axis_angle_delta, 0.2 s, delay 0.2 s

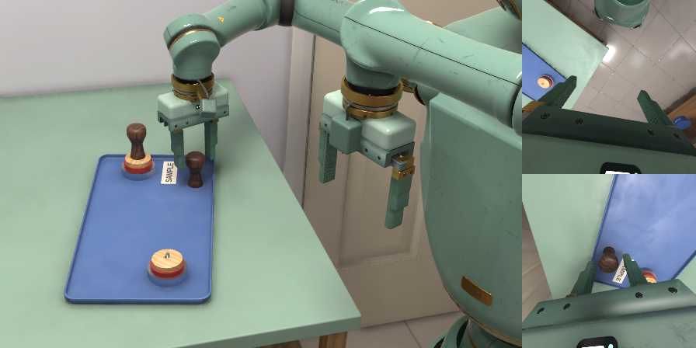R 381 -453 61, -1 1 -100, 100 -5 -1, 50. L 411 -28 229, 0 0 -100, 0 100 0, 110. Base. Camera 1018 554 775, -52 -67 -53, -80 60 3

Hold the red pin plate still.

right position: 0.0 0.0 -0.9; rotation: 0.01 -0.95 0.30 0.2
left position: 0.0 0.0 0.0
